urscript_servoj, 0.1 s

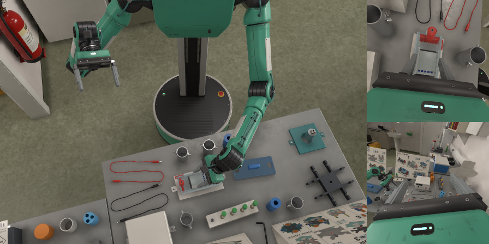R joints 29 42 12 141 -128 82 1, 527 -318 474, 93 29 -21, 35 -88 32, 110. L joints 47 9 -34 66 58 -78 132, 735 22 77, 14 -57 -81, -97 -25 1, 55. Torso joints 758. Camera 1096 -9 1361, -44 -2 -90, -1 100 -2
servoj([0.5144, 0.7359, 0.2107, 2.4532, -2.2360, 1.4323, 0.0150]) # right
rq_move(0) # right
servoj([0.8217, 0.1523, -0.5951, 1.1512, 1.0055, -1.3680, 2.3096]) # left
rq_move(127) # left
set_torso([0.758])

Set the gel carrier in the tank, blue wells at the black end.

servoj([0.5160, 0.7357, 0.2084, 2.4529, -2.2373, 1.4326, 0.0156]) # right
servoj([0.8003, 0.1544, -0.5722, 1.1512, 1.0307, -1.3379, 2.2772]) # left
rq_move(133) # left
